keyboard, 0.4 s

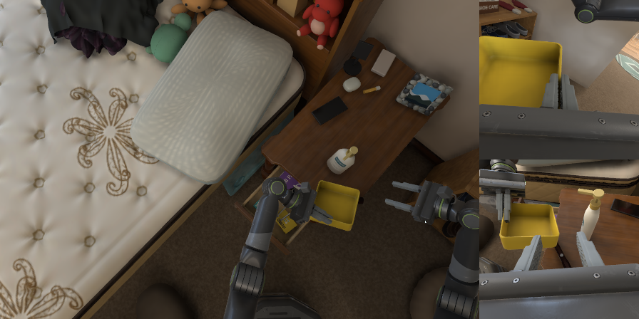R 465 972 155, -69 61 37, 48 0 88, 50. L 286 1066 86, 86 25 -45, -38 -30 -88, 3. Camera 1216, 0 97 26, 100 0 0

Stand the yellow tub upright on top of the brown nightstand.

L> d22 r5 s3 i15 e5 j4 x3
